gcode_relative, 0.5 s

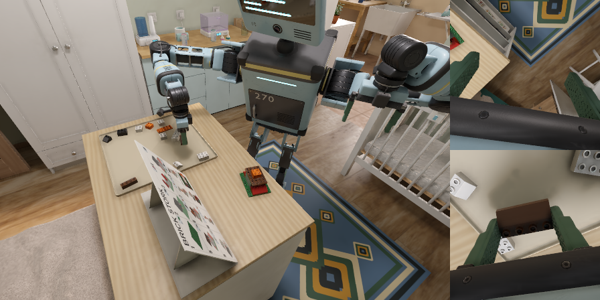R 408 -319 930, 1 0 -100, -76 -65 0, 63. L 338 339 1186, 0 0 -100, 0 100 0, 110. Base. Camera 1048 201 1583, -67 -32 -67, -45 89 2

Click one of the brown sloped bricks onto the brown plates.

T1 G91 G1 X-60.9 Y88.5 Z9.8 A0.3 B-0.4 C24.3 S52.6
